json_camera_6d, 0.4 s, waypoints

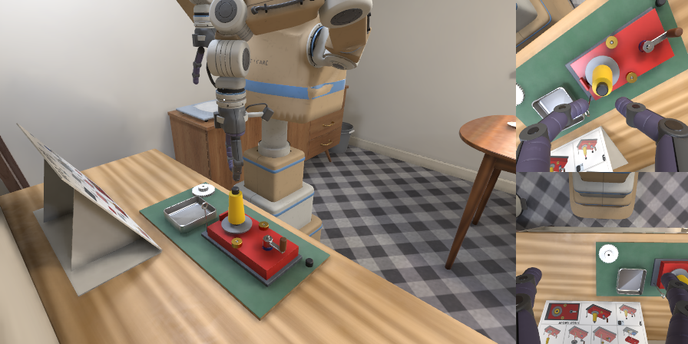R -141 -260 891, 1 88 47, 68 34 -65, 126, tips 0 -74 146, 0 74 147. L -53 -5 682, 0 88 47, 26 45 -85, 28, tips 0 23 146, 0 -22 147. Base. Camera 522, 0 -88 -47
{"right": {"position": [-0.141, -0.260, 0.891], "rotation": [0.731, -0.323, 0.601, 0.683, 0.339, -0.647], "gripper": 0.126, "thumb": [0.000, -0.074, 0.146], "index": [0.000, 0.074, 0.147]}, "left": {"position": [-0.053, -0.005, 0.682], "rotation": [0.966, -0.124, 0.227, 0.259, 0.454, -0.853], "gripper": 0.028, "thumb": [0.000, 0.023, 0.146], "index": [0.000, -0.022, 0.147]}, "base": [0.000, 0.000, 0.000]}

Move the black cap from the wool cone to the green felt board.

{"right": {"position": [-0.142, -0.260, 0.891], "rotation": [0.731, -0.323, 0.601, 0.683, 0.339, -0.647], "gripper": 0.126, "thumb": [0.000, -0.074, 0.146], "index": [0.000, 0.074, 0.147]}, "left": {"position": [-0.053, 0.036, 0.704], "rotation": [0.966, -0.123, 0.226, 0.257, 0.454, -0.853], "gripper": 0.029, "thumb": [0.000, 0.023, 0.147], "index": [0.000, -0.023, 0.146]}, "base": [0.000, 0.000, 0.000]}
